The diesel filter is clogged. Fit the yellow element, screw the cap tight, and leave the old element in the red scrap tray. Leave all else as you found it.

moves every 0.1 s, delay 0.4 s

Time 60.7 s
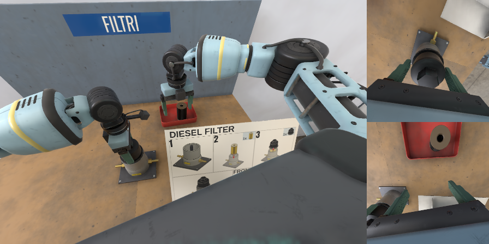C547 R493600356500600500593500537100e565538328 L450610314501600500537500407083e389554266 E479547

L500499500500447500500e500500500
L500500500500447500500
L500500500500447500500
L500501500500446500500
L500500500500446500500e500501500
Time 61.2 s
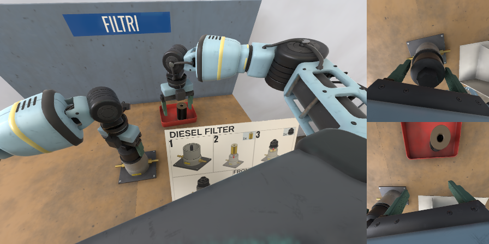C547 R493600356500600500593500537100e565538328 L450610314500600501598500482083e389555266 E479547

L500500500500449500460
L500500500500458500460
L500500500500472500460
L500500501500501500490
L500500501500528500490
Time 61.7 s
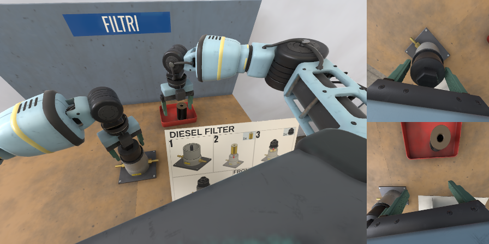C547 R493600356500600500593500537100e565538328 L450610314500600501575500566083e389557266 E479547

L500500500500544500490e499494500
L500500500500551500500
L500500500500553499500
L500500500500553499500
L500500500500554499500e499496500
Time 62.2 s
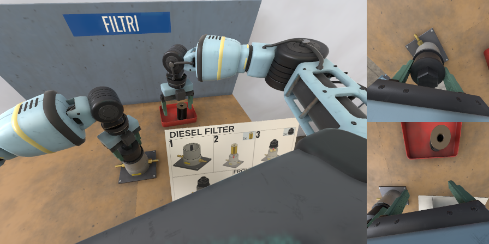C547 R493600356500600500593500537100e565538328 L450610314499600500565500576071e389557266 E479547

L500500500500554499500
L500500500500553499500
L500500500500553499500
L500500500500553499500e500496500
L500500500499553499500
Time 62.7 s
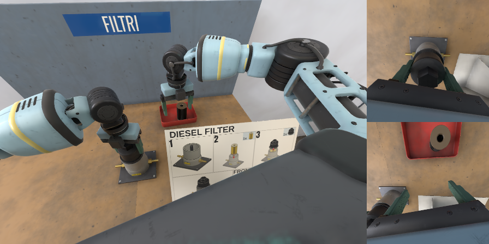C547 R493599356500600500593500537100e565538328 L450610314500600501599500486071e389555266 E479547

L500500500499554499500
L500500500499554500500
L500500500499553500500e501497501
L500500500499553500500
L500500500499553500500
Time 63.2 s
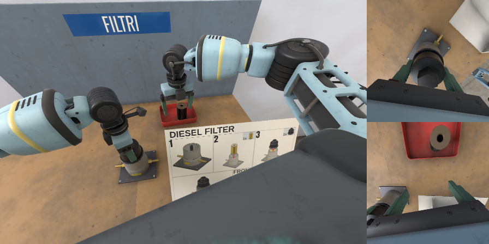C547 R493599356500600501593500537100e565538328 L450610314500600501541501409071e389554266 E479547

L500500500499554500500e501497501
L500500500499554500500
L500500500499553500500
L500500500499553500500
L500500500499553500500e501496501
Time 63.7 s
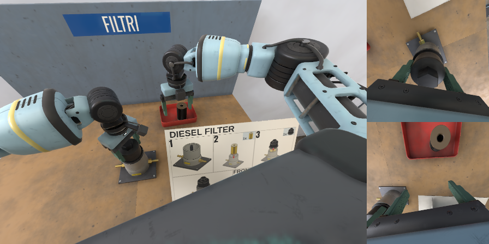C547 R493600356500600500593500537100e565538328 L450610314501600500454500411071e389553266 E479547

L500500500500554500500
L500500500500552500500
L500500500500542500500
L500500500500527500512
L500500500500500500500e500497501
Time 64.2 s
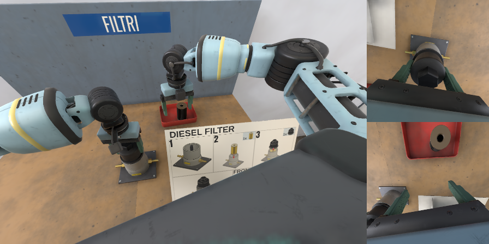C547 R493600356500600500593500537100e565538328 L450610314500600499400500502071e389552267 E479547

L500500500500473500500e500497500
L500500500500456501500
L500499500500449501500
L500501500500447500500
L500501500500447500500e499501499
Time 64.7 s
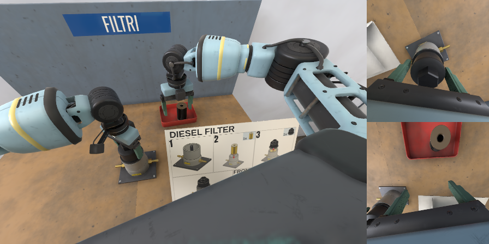C547 R493600356500600500593500537100e565538328 L450610314500600499409500542083e389551267 E479547

L500500500500446500500
L500499500500446500500
L500500500500447500500
L500500500500447500500e499500500
L500501500500447500500
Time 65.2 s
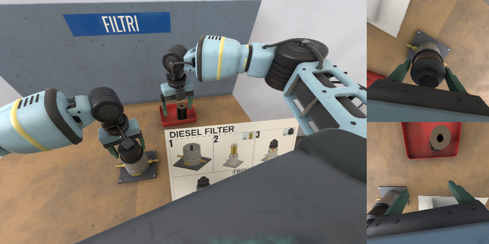C547 R493600356500600500593500537100e565538328 L450611314500600499414500450083e389553267 E479547

L500500500500447500500
L500499500500447500500
L500500500499446500500e501500500
L500501500499446500500
L500500501500447501500
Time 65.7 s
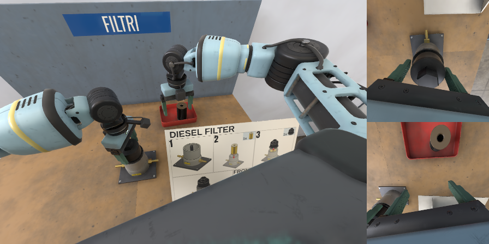C547 R493600356500600500593500537100e565538328 L450611314501600500497500400083e389553266 E479547

L500501500500447501500
L500499500500446500500e500500500
L500500500500447500500
L500500500500447500500
L500500500500447500500
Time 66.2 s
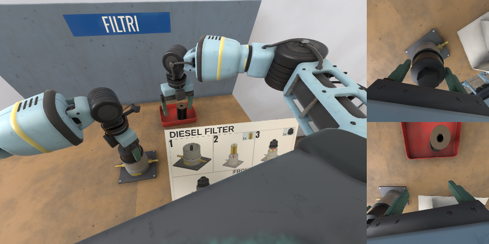C547 R493600356500600500593500537100e565538328 L450611314500600500583500444083e389555266 E479547

L500500500500446500500e500501500
L500500500500446500500
L500500500500449500460
L500500500500458500460
L500500500500470500460
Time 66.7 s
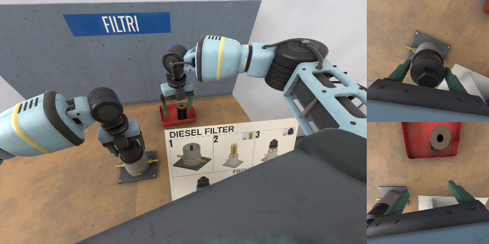C547 R493600356500600500593500537100e565538328 L450611314500600500591500541083e389557266 E479547

L500500500500484500460
L500500500500495500490
L500500500500499500490
L500500500500500500490
hold
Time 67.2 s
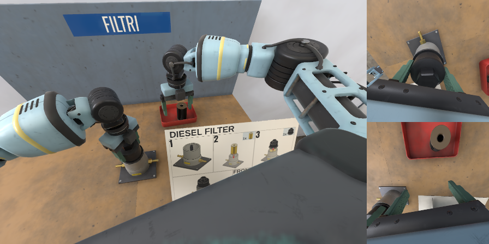C547 R493600356500600500593500537100e565538328 L450611314500600500538500593071e389558266 E479547

hold
L501500500500517500500e500495501
L501500500500535500500
L501500500500545500500
L501500500500550500500
L500500500500553500500e499496500
L500500500500554500500
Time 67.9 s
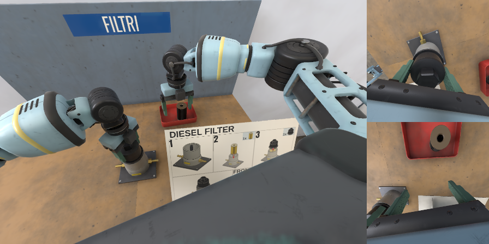C547 R493600356500600500593500537100e565538328 L450611314500600500545500589071e389557266 E479547

L500500500500554499500
L500500500500553499500e499496500
L500500500500553499500
L500500500500553499500
L500500500500553499500
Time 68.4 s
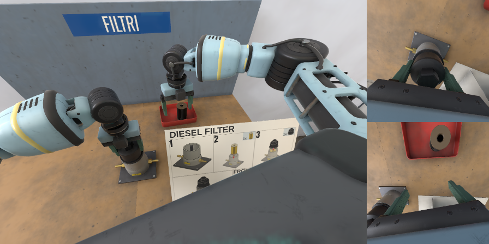C547 R493600356500600500593500537100e565538328 L450611314500600501599500517071e389556266 E479547

L500500500500553499500e500497500
L500500500499554499500
L500500500499554499500
L500500500499553500500
L500500500499553500500e501496501
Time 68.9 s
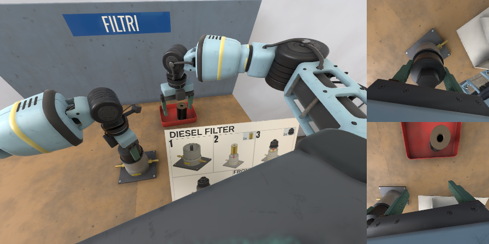C547 R493599356500600500593500537100e565538328 L450611314500600501574500433071e389555266 E479547

L500500500499553500500
L500500500499554500500
L500500500499554500500
L500500500499553500500e501496501
L500500500499553500500
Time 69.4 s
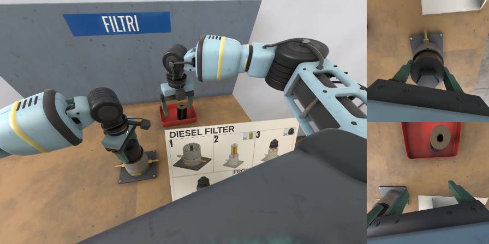C547 R493599356500600500593500537100e565538328 L450611314501600500472500404071e389553266 E479547

L500500501500554500500
L500500501500554500500
L500500501500551500500e501496501
L500500501500542500500
L500500501500528500512
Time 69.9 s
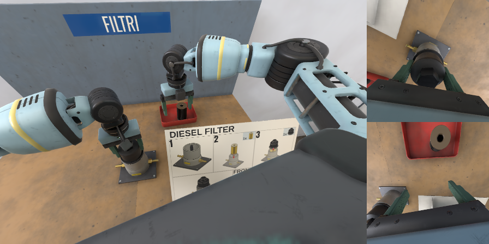C547 R493600356500600500593500537100e565538328 L450611314500600500404500473071e389552267 E479547

L500500501500500500500
L500500500500472500500
L500500499500456501500
L500500499500449501500e500499500
L500500500500447500500
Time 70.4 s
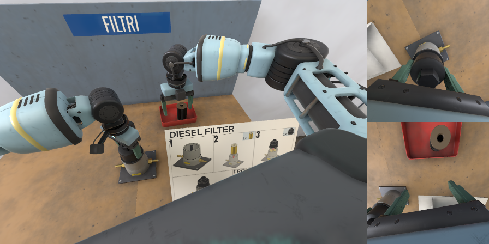C547 R493600356500600500593500537100e565538328 L450611314500600500415500552079e389552267 E479547

L500500501500447500500
L500501500500446500500e500501500
L500500500500446500500
L500499500500447500500
L500500500500447500500
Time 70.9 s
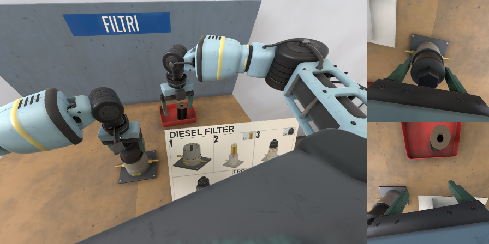C547 R493600356500600500593500537100e565538328 L450611314500600499403500478083e389552267 E479547

L500500500500446500500e500500500
L500501500500446500500
L500500500500447500500
L501500500500447500500
L500500500500447500500e500500500
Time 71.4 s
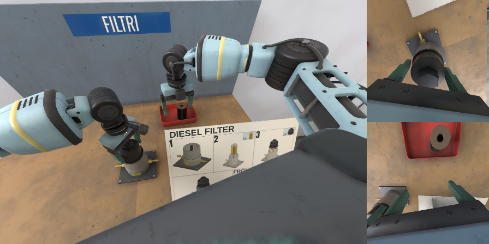C547 R493600356500600500593500537100e565538328 L450611314501600500467500406083e389554266 E479547

L500500500499447500500
L500500500500446500500
L500500500500447500500
L500499500500447500500e500501500
L500500500500446500500
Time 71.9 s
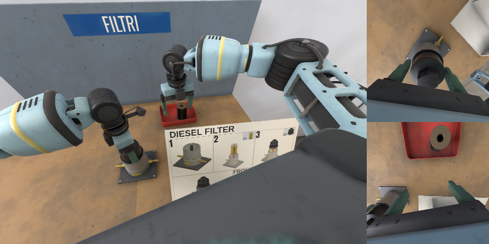C547 R493600356500600500593500537100e565538328 L450611314501600501563500422083e389555266 E479547

L500501500500447500500
L500500500500447500500e501502500
L500500500500446500500
L500500500500448500460
L500501500500458500460
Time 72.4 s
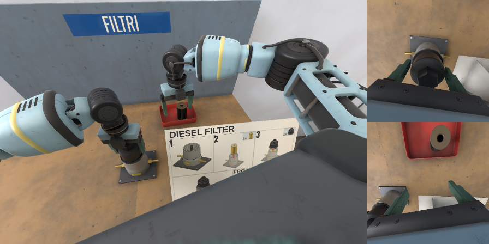C547 R493600356500600500593500537100e565538328 L450611314500600501599500512083e389556266 E479547

L500500500500473500460e500499501
L500500500500501500490
L500500500500527500490
L500500500500543500490
L500500500500551500500
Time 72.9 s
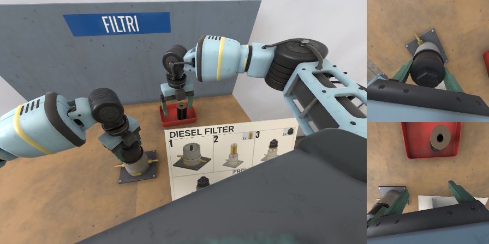C547 R493600356500600500593500537100e565538328 L450611314499600501554500584072e389558266 E479547

L500500500500553500500e499495500
L500500500500553500500
L500500500500553500500
L500500500500553500500
L500500500500553500500e500495500
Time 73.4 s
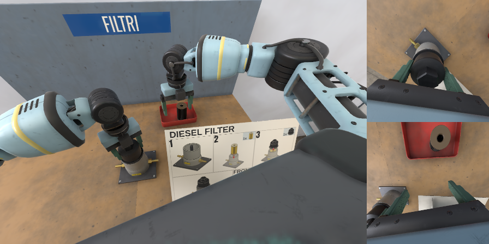C547 R493600356500600500593500537100e565538328 L450611314500600501584500554071e389557266 E479547

L500500500499553500500
L500500500499553500500
L500500500500553500500
L500500500499553500500e500496501
L500500500499553500500
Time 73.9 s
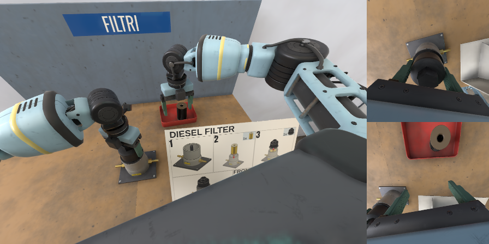C547 R493599356500600500593500537100e565538328 L450611314500600501591500458071e389555266 E479547

L500500500499553500500
L500500500499553500500
L500500500499553500500e501496501
L500500500499553500500
L500500500499553500500
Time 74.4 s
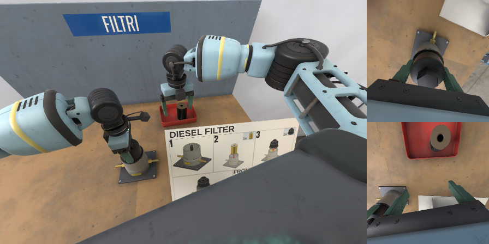C547 R493600356500600500593500537100e565538328 L450611314500600500514500401071e389554266 E479547

L500500500499553500500
L500500500499553500500e501496501
L500500500499551500500
L500500500500542500500
L500500500500531500500
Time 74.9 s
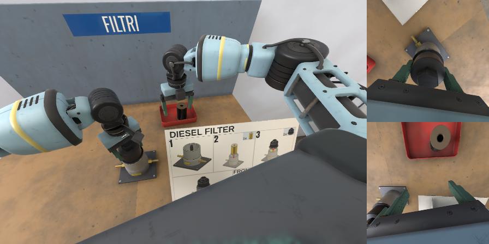C547 R493599356500600500593500537100e565538328 L450611314500600500424500435071e389553267 E479547

L500500500500521500500
L500500500500514500500
L500500500500508500500
hold
hold
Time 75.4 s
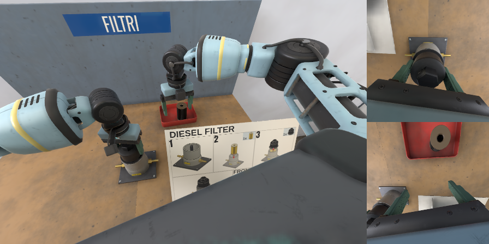C547 R493600356500600500593500537100e565538328 L450611314500600499401500510071e389552267 E479547

L500500500500517500500
L500500500500531500500e501496501
L500500499500531500500
L499500499500528500500
L499500499500520500500
